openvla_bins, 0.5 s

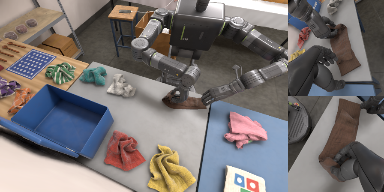R 177 -9 818, -59 14 80, 66 66 37, 4, tips 15 38 123, 20 58 125, 4 56 125, -13 52 122, -27 54 109. L 381 21 775, 0 55 84, 100 -1 1, 55, tips 14 -12 125, 21 -82 125, 4 -82 126, -13 -82 122, -28 -85 109. Base. Camera 1514, 0 -54 -84

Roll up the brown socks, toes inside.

125 122 123 133 122 134 0 128 128 128 128 128 128 128 128 128 128 128 128 128 128 128 128 128 128 128 128 128 147 128 128 128 128 128 128 128 128 128 128 128 128 128 128 128 128 128 128
